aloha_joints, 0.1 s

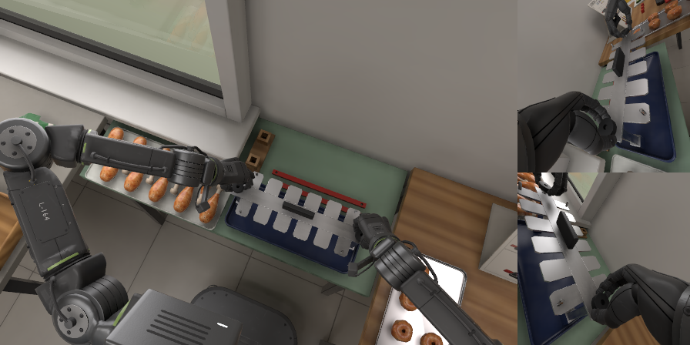R joints 109 74 -117 134 64 -50 41, 432 -208 928, 0 0 -100, 87 49 0, 21, tips 12 21 104, 20 53 105, 5 55 106, -9 36 47, -18 35 43. L joints 116 52 -126 130 70 -38 39, 430 108 927, -1 2 -100, -66 75 2, 22, tips 13 -22 104, 20 -57 105, 5 -57 104, -8 -33 49, -18 -34 44. Torso joints 672. Base. Camera 172 -74 1839, 32 15 -93, 39 -92 -2
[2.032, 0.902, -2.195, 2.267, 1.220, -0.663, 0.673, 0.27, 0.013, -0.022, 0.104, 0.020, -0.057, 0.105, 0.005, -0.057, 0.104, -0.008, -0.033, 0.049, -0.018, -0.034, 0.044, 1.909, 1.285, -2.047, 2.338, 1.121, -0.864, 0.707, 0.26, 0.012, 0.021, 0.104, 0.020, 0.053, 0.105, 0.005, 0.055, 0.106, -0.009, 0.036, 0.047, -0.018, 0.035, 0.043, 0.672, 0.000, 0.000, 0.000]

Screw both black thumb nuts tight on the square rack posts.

[1.920, 0.927, -2.083, 2.090, 1.870, -0.654, -0.381, 0.09, 0.013, -0.039, 0.099, 0.019, -0.047, 0.102, 0.005, -0.049, 0.102, -0.008, -0.034, 0.048, -0.018, -0.034, 0.044, 1.873, 1.207, -2.015, 2.411, 0.892, -1.110, 1.247, 0.07, 0.014, 0.040, 0.098, 0.018, 0.044, 0.102, 0.005, 0.045, 0.102, -0.009, 0.035, 0.047, -0.018, 0.035, 0.043, 0.672, 0.000, 0.000, 0.000]
